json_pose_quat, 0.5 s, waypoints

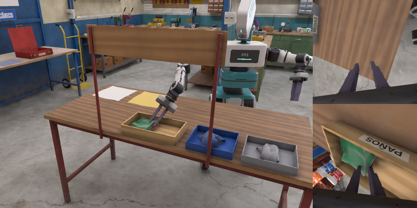R 678 -631 849, 41 -57 -72, 32 82 -47, 23. L 467 256 941, 32 -12 -94, -95 -2 -32, 37. Base. Camera 1979 -513 1523, -92 -7 -39, -7 100 0
{"right": {"position": [0.678, -0.631, 0.849], "rotation": [0.251, 0.095, 0.921, -0.282], "gripper": 0.023}, "left": {"position": [0.467, 0.256, 0.941], "rotation": [0.072, -0.697, 0.695, -0.159], "gripper": 0.037}, "base": [0.000, 0.000, 0.000]}

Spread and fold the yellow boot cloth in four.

{"right": {"position": [0.684, -0.601, 0.882], "rotation": [0.251, 0.103, 0.924, -0.270], "gripper": 0.026}}
